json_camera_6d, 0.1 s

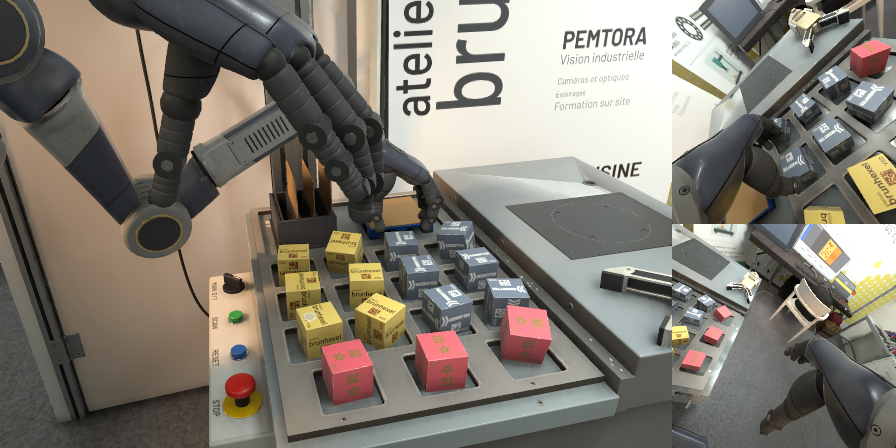R -45 -22 309, 2 90 44, 100 0 -5, 96, tips 15 -12 123, 21 106 124, 4 106 125, -13 107 122, -28 104 102. L 107 -2 826, 2 90 44, -100 6 -6, 58, tips 15 -11 125, 21 -83 125, 4 -84 125, -13 -84 122, -27 -86 109. Base. Camera 1157, -2 -90 -44
{"right": {"position": [-0.045, -0.022, 0.309], "rotation": [0.042, -0.443, 0.896, 0.999, -0.001, -0.047], "gripper": 0.096, "thumb": [0.015, -0.012, 0.123], "index": [0.021, 0.106, 0.124], "middle": [0.004, 0.106, 0.125], "ring": [-0.013, 0.107, 0.122], "little": [-0.028, 0.104, 0.102]}, "left": {"position": [0.107, -0.002, 0.826], "rotation": [0.078, 0.440, -0.895, -0.997, 0.056, -0.059], "gripper": 0.058, "thumb": [0.015, -0.011, 0.125], "index": [0.021, -0.083, 0.125], "middle": [0.004, -0.084, 0.125], "ring": [-0.013, -0.084, 0.122], "little": [-0.027, -0.086, 0.109]}, "base": [0.000, 0.000, 0.000]}

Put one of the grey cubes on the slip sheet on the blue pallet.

{"right": {"position": [-0.045, -0.022, 0.309], "rotation": [0.042, -0.443, 0.895, 0.999, -0.001, -0.047], "gripper": 0.096, "thumb": [0.015, -0.012, 0.123], "index": [0.021, 0.106, 0.124], "middle": [0.004, 0.106, 0.125], "ring": [-0.013, 0.107, 0.122], "little": [-0.028, 0.104, 0.102]}, "left": {"position": [0.107, 0.007, 0.831], "rotation": [0.078, 0.440, -0.895, -0.997, 0.056, -0.059], "gripper": 0.054, "thumb": [0.015, -0.012, 0.125], "index": [0.021, -0.083, 0.125], "middle": [0.004, -0.083, 0.125], "ring": [-0.013, -0.084, 0.122], "little": [-0.027, -0.085, 0.109]}, "base": [0.000, 0.000, 0.000]}
